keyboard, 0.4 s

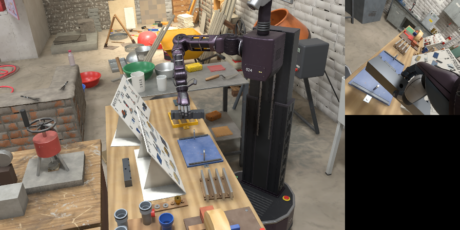R 30 846 1566, 3 100 9, 8 9 -99, 28, tips 15 22 104, 21 63 106, 4 62 105, -10 56 102, -23 59 91. Base. Camera 1031, -3 48 88, 100 6 0

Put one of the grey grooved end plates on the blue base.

> d28 f42 s2 q9 x15
